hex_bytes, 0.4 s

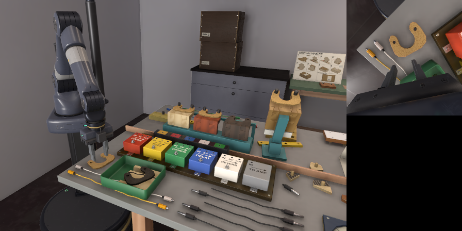R -284 510 811, 0 100 0, 74 0 68, 42. Base. Camera 578, 1 38 92, 100 -1 0

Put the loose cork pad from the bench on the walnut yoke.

A5D76E92A7E780070C9D4800800800
